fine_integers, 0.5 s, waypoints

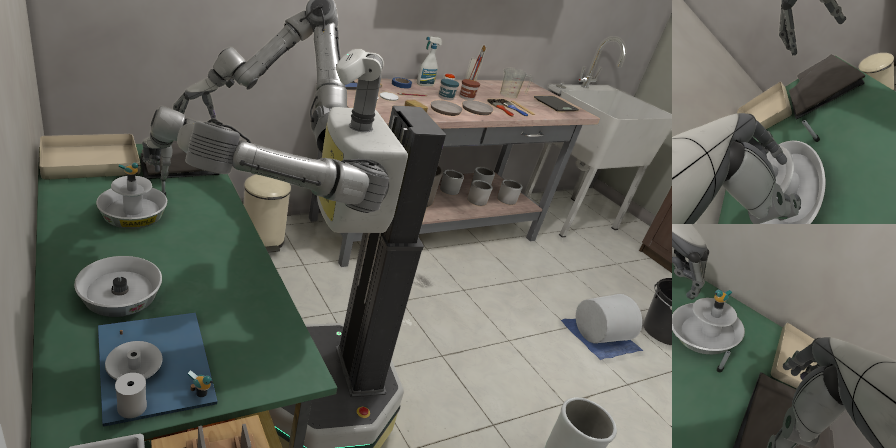R 489 -464 234, 0 0 -100, 100 0 0, 104, tips 9 -10 133, 25 112 135, 7 113 135, -11 113 131. L 597 -179 179, -1 0 -100, -38 92 1, 27, tips 14 -21 134, 16 -80 136, 7 -47 80, -11 -44 71. Base. Camera 522 1380 1008, -26 -81 -53, -97 21 15
48942,-46399,23410,-22184,-22190,29,10370,876,-996,13308,2490,11223,13492,653,11267,13535,-1138,11307,13135,59676,-17858,17935,6097,-30756,-68,2660,1369,-2072,13381,1634,-7987,13563,692,-4718,8011,-1066,-4371,7095,0,0,0

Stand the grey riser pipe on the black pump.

48945,-46425,23401,-22173,-22185,25,10370,876,-993,13308,2491,11221,13493,655,11266,13535,-1140,11305,13136,59713,-32876,13419,5328,-30985,8,2666,1355,-2085,13380,1630,-7971,13560,690,-4727,8032,-1066,-4362,7071,11,-13,-4
